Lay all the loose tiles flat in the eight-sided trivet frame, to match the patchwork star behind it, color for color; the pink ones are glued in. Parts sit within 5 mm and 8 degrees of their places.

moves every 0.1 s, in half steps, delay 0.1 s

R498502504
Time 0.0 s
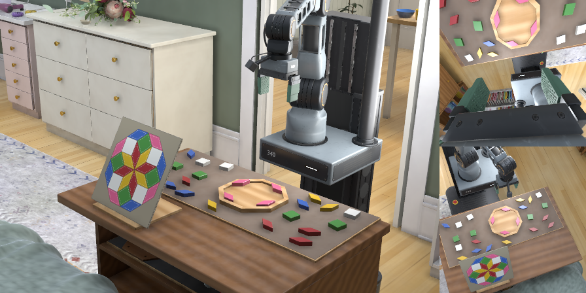C520 R546631701500600500427500569094e573575783

B504500502
B514500506
B522500509
B520500509
R498502502
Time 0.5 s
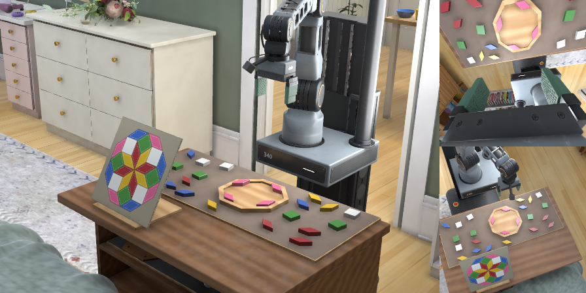C520 R543632695501600501426500567094e568575778

hold
hold
hold
hold
hold
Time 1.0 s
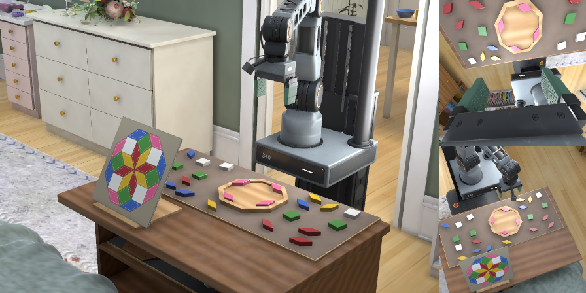C520 R543631695500600500426500567094e568575778

R488500499498508502460
R477496493494518503460
R465492488491528505460
R456490482491534505460
R452492480490538503460
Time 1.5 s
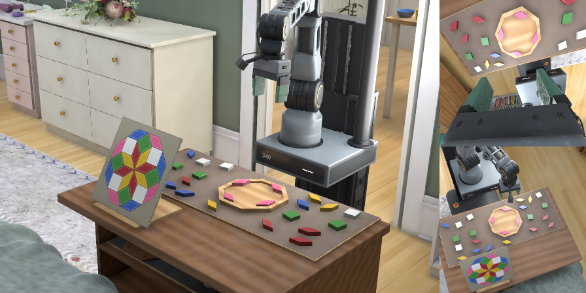C520 R537629692497600495440502580070e567575776

R452492480490538503467
R454490482490536503500
R454490482490536503500
R454490482488538503500
R452490480488538503500
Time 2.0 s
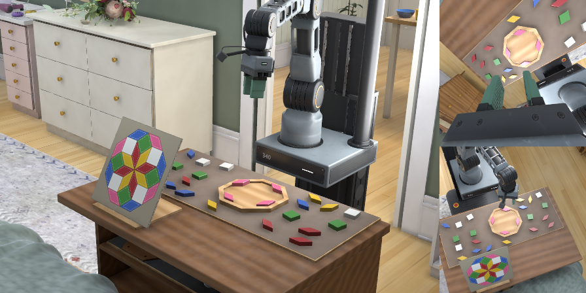C520 R525626686491599488471509595037e564576772

R452490480488536501500
R454490482486536500500
R454490482486536500500
R454490482486536500500
R452492482486536498500
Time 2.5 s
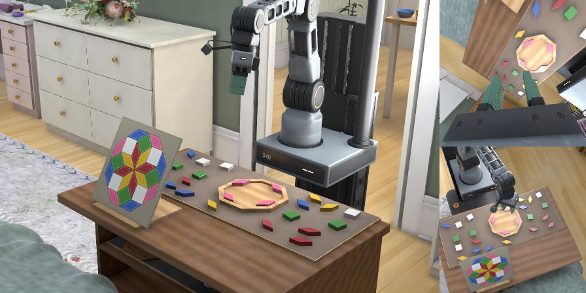C520 R514623680486597480505521598037e560577767

R454490482484536498500
R454490482484536498500
R454490480484534496500
R454490480484534496500
R454490482484536496500
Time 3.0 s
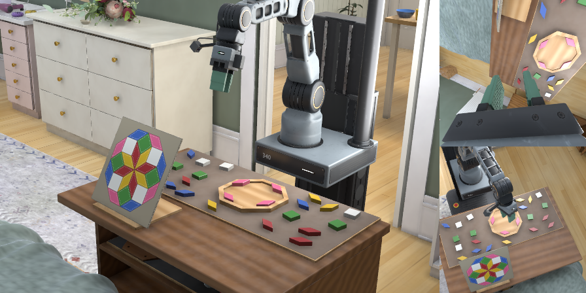C520 R502620674481594472537533587037e555579762

R454490482482534496500
R454490482482534496500
R454490482483534494500
R454490480481534494500
R454490482481534494500
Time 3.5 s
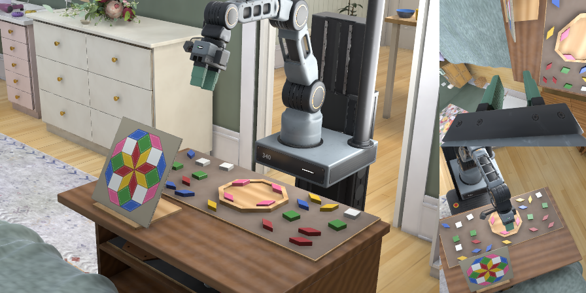C520 R490616669475590465564543564037e549582757

R454490482481532494500
R458492483483528492500
R464494485485524492500
R473496493488518497500
R482496496492512497500
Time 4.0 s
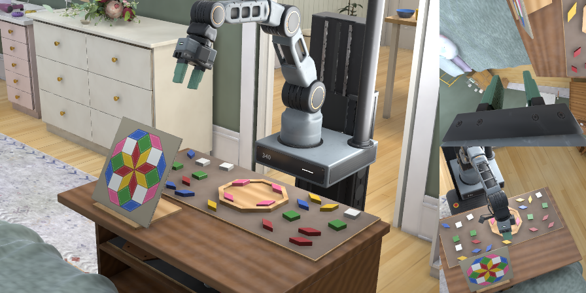C520 R481613664471586459579546540037e544585753

hold
hold
hold
hold
hold
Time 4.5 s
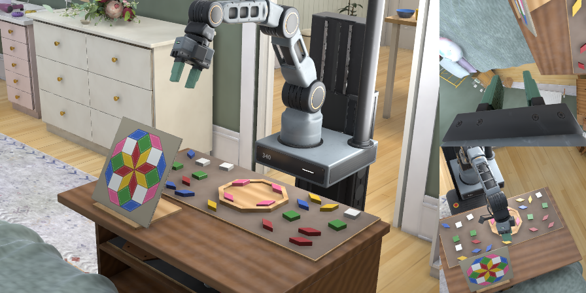C520 R480613664471586458581546537037e543586753

hold
R498504504
R496506503
hold
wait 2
R502522520504496500500
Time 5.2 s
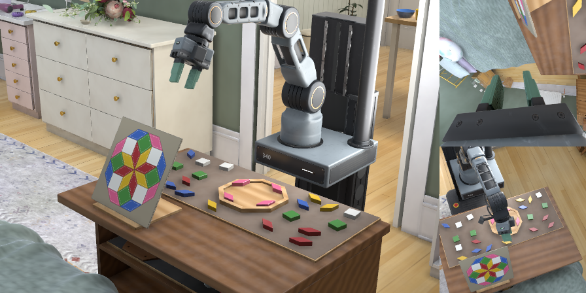C520 R480613664471586458581546537037e543586753

R507544539510492499500
R511564558514488498500
R510580568518484498500
R509590574519482496500
R507594571519482496500
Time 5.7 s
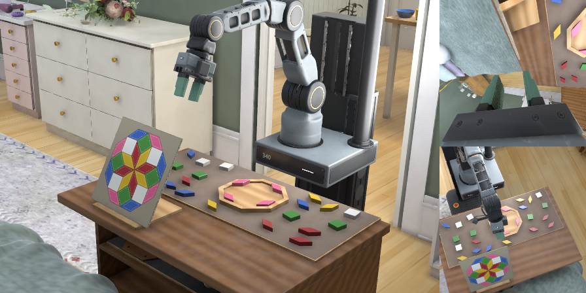C520 R482631678476591466576539552037e548581761

R502594569519482496500
R498596564519482494500
R494598562519482494500
R491600559519482494500
R485600555517480494500
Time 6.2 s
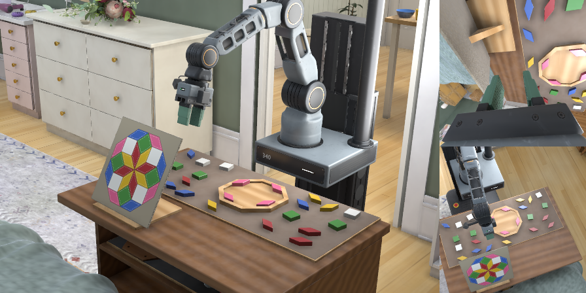C520 R482656695484596478566526570037e546581763

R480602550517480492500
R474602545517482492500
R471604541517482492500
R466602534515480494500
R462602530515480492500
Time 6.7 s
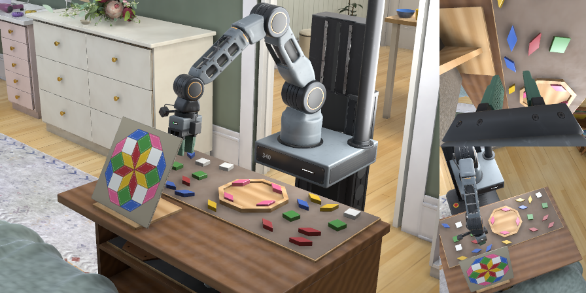C520 R476683707494599491553511584037e533589757

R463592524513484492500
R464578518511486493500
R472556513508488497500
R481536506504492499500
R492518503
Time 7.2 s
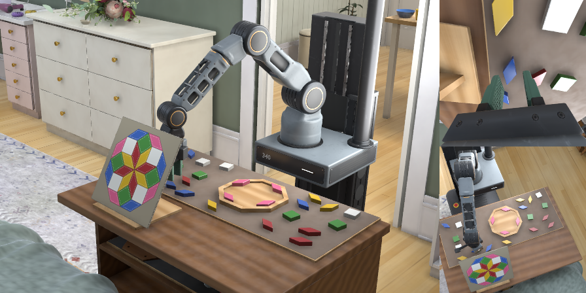C520 R468701711500600500543500590037e521601752

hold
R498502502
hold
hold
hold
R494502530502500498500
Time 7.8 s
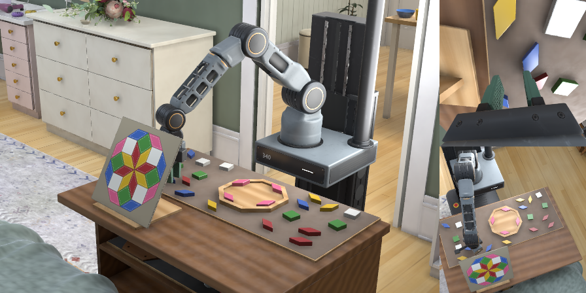C520 R468701711499600500543501590037e521601752

R491504555
R489504557
R493502541
R495502522
hold
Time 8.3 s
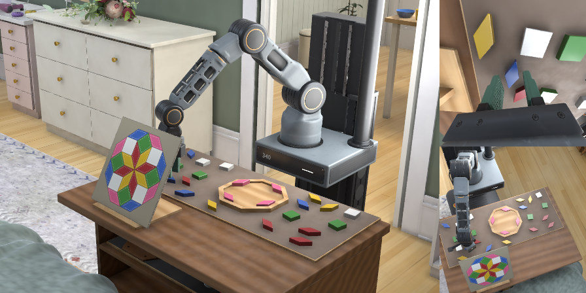C520 R466701722500600500543500590037e520599757

hold
hold
R496516498500502500500
R495528495500504500481
R494524497
hold
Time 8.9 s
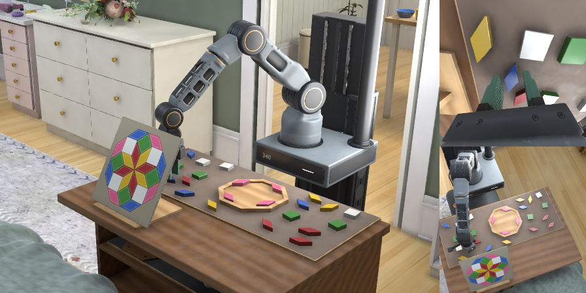C520 R466705721500600501544499590037e518601756

hold
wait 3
R498504500500500500494
hold
hold
R498482502
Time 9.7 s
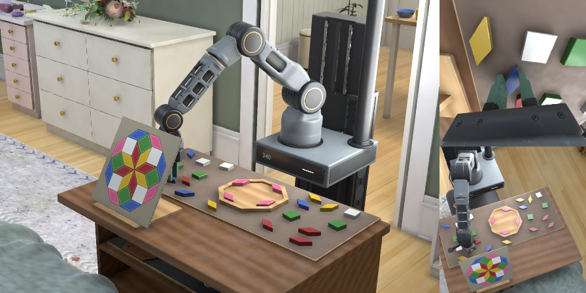C520 R465705721500600501544500590024e518601755

R500462498
R516456486498496500500
R536464470500490498500
R558480453500484498500
R574494441500482500500
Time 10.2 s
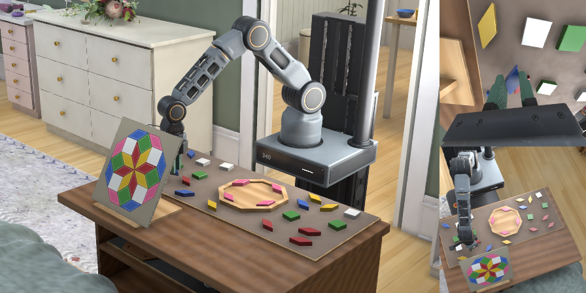C520 R471696716500600500540500592024e526595755

R579502435500480500500
R579502435500480498500
R579502435498480498500
R580502435498480498500
R580502435500480500500
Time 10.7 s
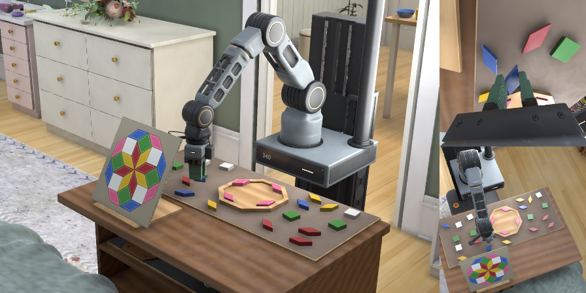C520 R493696699500600500522500598024e536592748

R580502435500480500500
R580502435498480498500
R578504437498480498500
R570508442498482500500
R561514449500484500500
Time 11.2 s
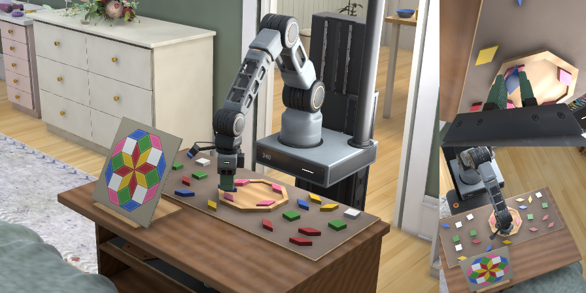C520 R515696682500600500504500600024e545592741

R543516465500488498500
R527516479
R511508491498498500500
hold
R498502502
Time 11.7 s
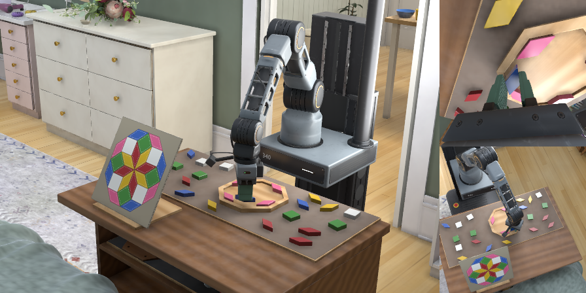C520 R524699675500600500496500600024e548594737

hold
hold
R498506502
R496510500
R496516500
R498520502
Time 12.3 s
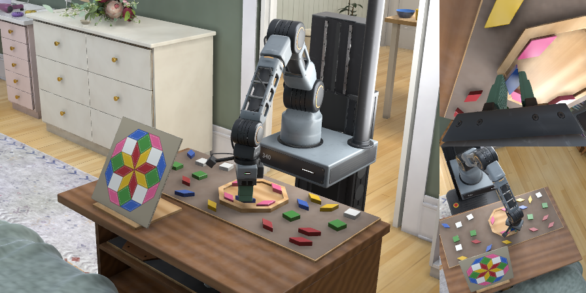C520 R524700675500600500496500600024e547595736

R498518502
R498514500500498500515
R498508500500498498507
hold
R498502502
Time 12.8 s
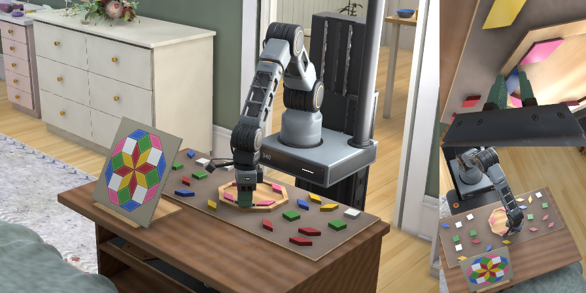C520 R524703675501600500496500600024e546596735

hold
hold
R498502502
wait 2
R498484502
R496468503500500500506
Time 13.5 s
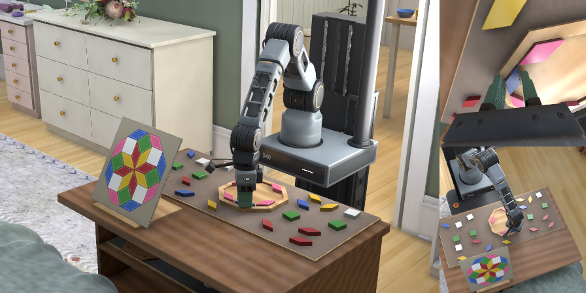C520 R523702675501600500496500600031e547596735

R478466511500498500500
R457476523500496500500
R431490534500492500500
R416498544500488500500
R410502547500488500500
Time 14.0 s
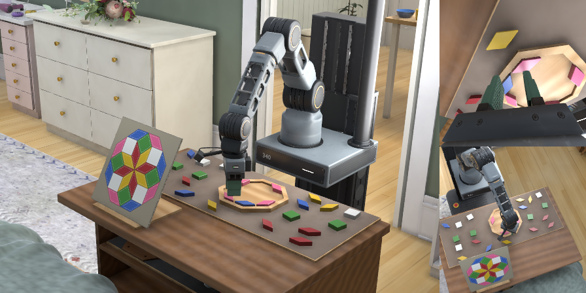C520 R511696681500600500490500599037e542594740

R410502547500490500500
R410504545502490500500
R410506545502488500500
R418514542500488500500
R431522538500492500500
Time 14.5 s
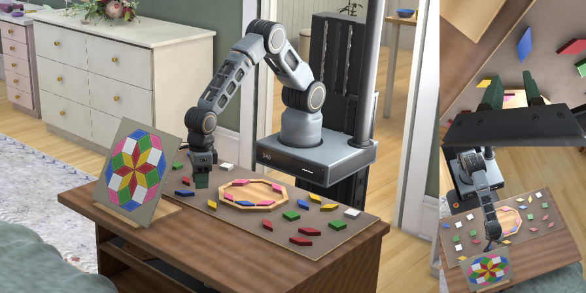C520 R487697692501600500480500598037e531597745

R448526526500494502500
R466524516500496502500
R485516508
hold
R498502502
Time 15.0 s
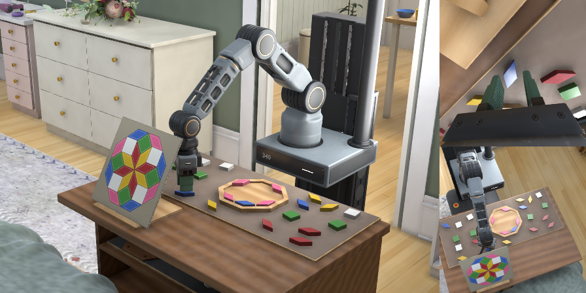C520 R480701696500600500477500597037e526601745

hold
R498504500
R497516496
R495526493500502500500
R497522496
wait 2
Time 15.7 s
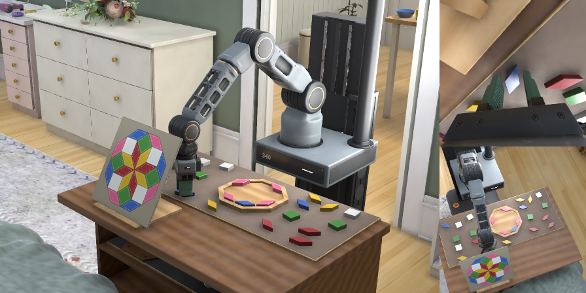C520 R479705695500600500478500597037e525603743

R498504502500500500481
hold
hold
hold
hold
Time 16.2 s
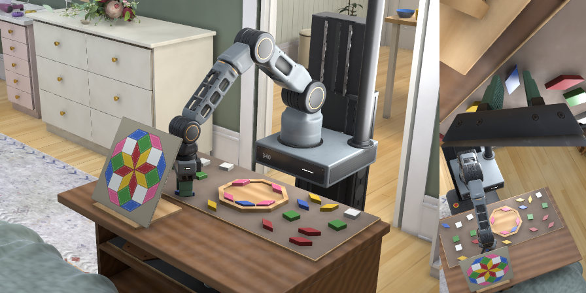C520 R479705695500600500478500597031e525603743

hold
hold
hold
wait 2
R498482500
R500462500
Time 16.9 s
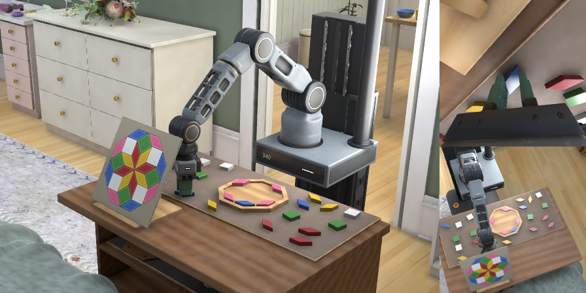C520 R479704695500600500478500597024e525603744

R514454500500492500500
R531464498500482498500
R547480494500472498500
R559496493500464500500
R565502492500460500500
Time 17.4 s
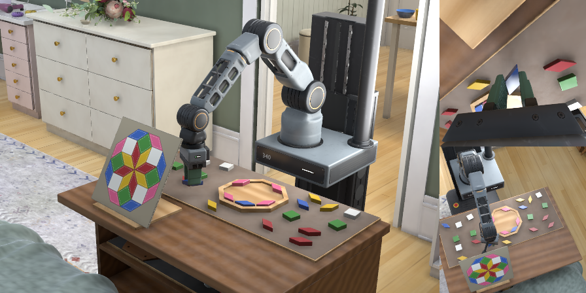C520 R489696694500600500459500591024e533595746

R565502492500462498500
R565502492500462498500
R567502492500460500500
R565502494500462500500
R565502494500462498500
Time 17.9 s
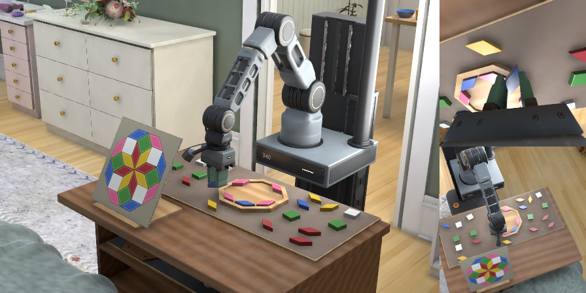C520 R507696692500600500429500571024e542590746

R565502492500460498500
R565502492500462500500
R565502492500462500500
R565502492500462498500
R565502492500462498500
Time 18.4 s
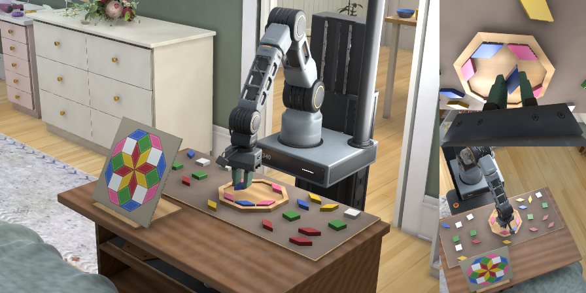C520 R525696689500600500409500541024e550587746

R565502494500460498500
R565504494500460500500
R563506494500462500500
R559510493500466498500
R551512494500470498500
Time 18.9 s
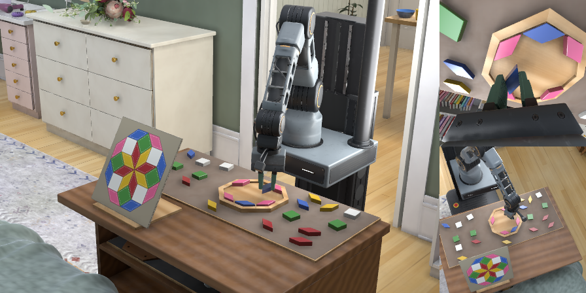C520 R543697687500600501400500507024e558585746

R535514496498478498500
R520512498498486498500
R508508501
hold
R498502502500500500500
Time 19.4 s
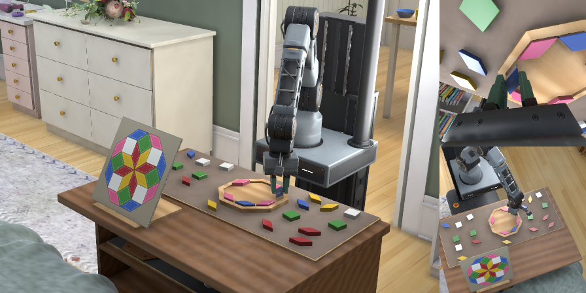C520 R549699687501600500400501495024e559585745

hold
R498502502
R498504504
R498508504
R498516504
R498522502
R498520502
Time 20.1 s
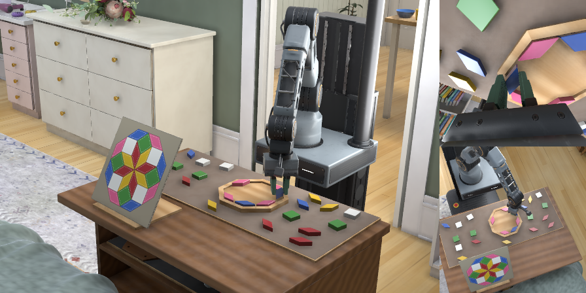C520 R549701687501600500400501495024e559587743

R500514500500500500515
R500508500500500500507
hold
R498502502
hold
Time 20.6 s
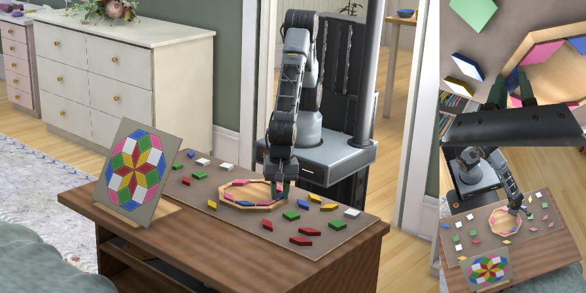C520 R549703687500600500400500495032e559587742

hold
hold
hold
R498484502
R502468500500500500506
R521468491
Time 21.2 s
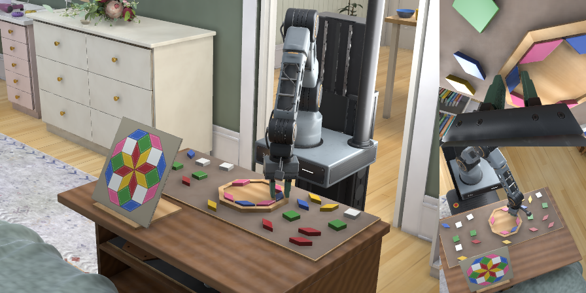C520 R549700687500600500400500495031e560586744

R545478479
R560498471
R564516472
R551526476
R534524484
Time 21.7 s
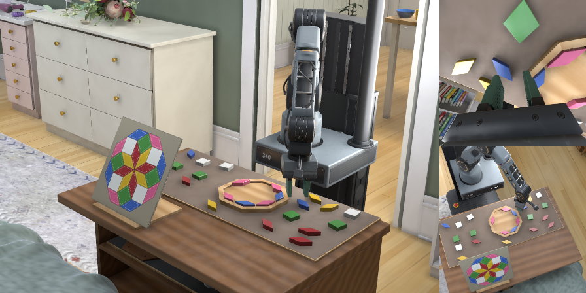C520 R564700680500600501400500495037e566587741

R515514494
R504506500
hold
hold
R494516503500496500500
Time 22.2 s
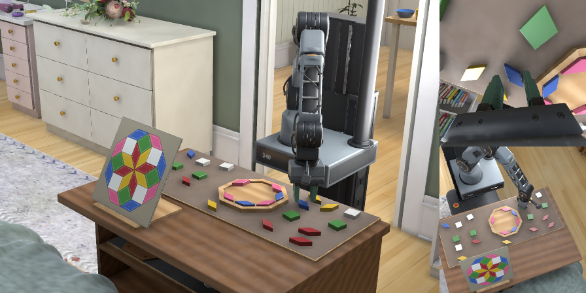C520 R566701679500600500400500495037e567588739

R492528503500496500481
R494522503
R498508502
hold
R498502502
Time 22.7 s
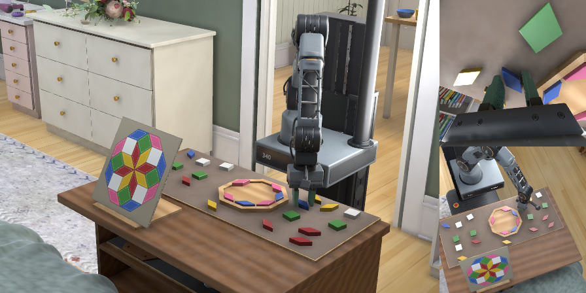C520 R566705679500600500400500494025e566590737

hold
hold
hold
R498482502
R496460503500498498500
R486456514500490498500
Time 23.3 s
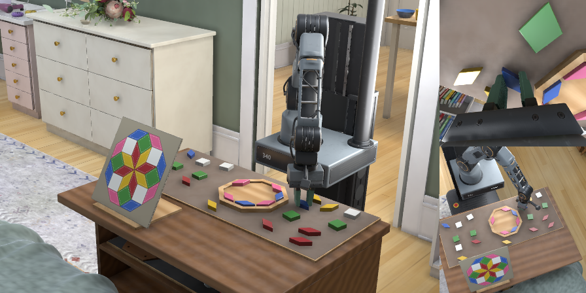C520 R566702679500600500400500493024e566588740

R474466529500482500500
R463482542500474500500
R455494553500468500500
R451502556500464500500
R451502558500464500500
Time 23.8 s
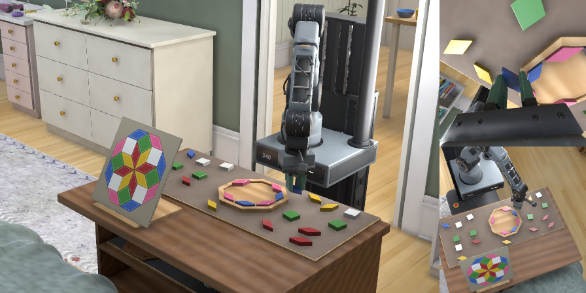C520 R557696689501600500404500472024e563583749

R451502558502464500500
R451502556502464500500
R451504556500464502500
R451506556500464502500
R455510553502466500500
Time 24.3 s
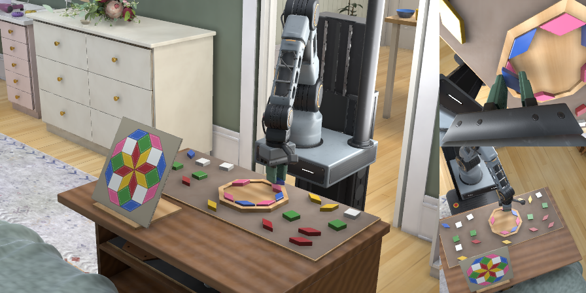C520 R545696704500600500419500442024e559580757

R460514543502472500500
R470514531500480500500
R481512522500486500500
R490508513
hold
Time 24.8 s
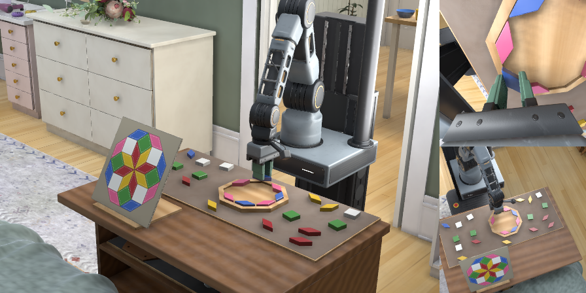C520 R537699712500600500432500426024e556580759

hold
hold
R496504500
R494508499
R496514501
R498520502
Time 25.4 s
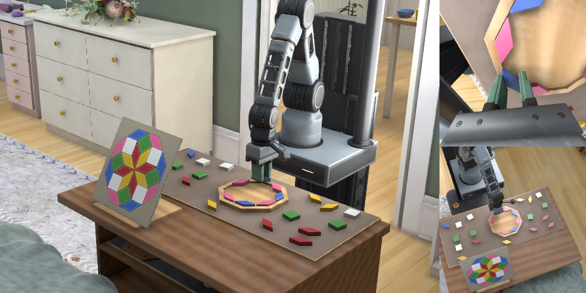C520 R537700712500600500432500426024e556580757

R498520504
R498516504500500500515
R498508504500500500507
R498504502
hold
